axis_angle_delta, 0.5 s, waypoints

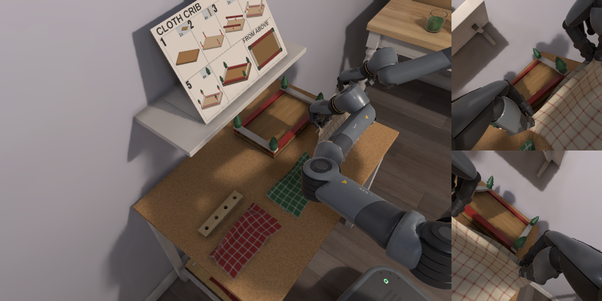R 667 -284 124, -1 0 -100, 98 20 -1, 0, tips 16 36 124, 24 50 125, 6 49 124, -14 43 57. L 628 -99 123, -1 2 -100, -99 -10 1, 0, tips 16 -35 124, 24 -51 125, 6 -49 125, -14 -43 56. Base. Camera 106 648 1058, 54 -33 -77, -61 -79 -9

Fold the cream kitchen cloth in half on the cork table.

right position: 1.5 0.3 -1.4; rotation: -0.44 -0.85 -0.29 0.2; thumb: 0.2 1.5 -0.5; index: -0.1 -0.9 -0.3; middle: 0.0 -0.5 -0.2; ring: 0.0 0.0 0.0
left position: 1.5 0.3 -1.5; rotation: -0.40 -0.85 -0.34 0.2; thumb: 0.2 -1.6 -0.5; index: -0.1 0.8 -0.3; middle: 0.0 0.8 -0.4; ring: 0.0 0.0 0.0
base: 0.0 0.0 0.0
